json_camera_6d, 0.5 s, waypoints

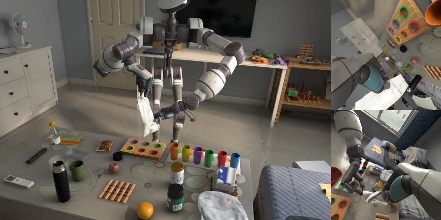R -114 -87 1365, -3 91 40, 89 21 -40, 0, tips 18 47 154, 26 64 155, 9 56 78. L -62 59 1487, -70 36 -62, 65 -5 -76, 0, tips 21 -47 154, 25 -65 155, 9 -54 80. Camera 967, 3 -91 -41
{"right": {"position": [-0.114, -0.087, 1.365], "rotation": [0.452, -0.347, 0.822, 0.891, 0.206, -0.404], "gripper": 0.000, "thumb": [0.018, 0.047, 0.154], "index": [0.026, 0.064, 0.155], "middle": [0.009, 0.056, 0.078]}, "left": {"position": [-0.062, 0.059, 1.487], "rotation": [0.299, 0.933, 0.198, 0.645, -0.046, -0.763], "gripper": 0.000, "thumb": [0.021, -0.047, 0.154], "index": [0.025, -0.065, 0.155], "middle": [0.009, -0.054, 0.080]}}

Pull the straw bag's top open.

{"right": {"position": [-0.091, -0.078, 1.348], "rotation": [0.452, -0.355, 0.818, 0.891, 0.224, -0.395], "gripper": 0.000, "thumb": [0.026, 0.084, 0.137], "index": [0.032, 0.029, 0.137], "middle": [0.009, 0.055, 0.079]}, "left": {"position": [-0.066, 0.052, 1.490], "rotation": [0.156, 0.923, 0.351, 0.687, 0.155, -0.710], "gripper": 0.000, "thumb": [0.025, -0.083, 0.138], "index": [0.032, -0.030, 0.137], "middle": [0.009, -0.056, 0.079]}}
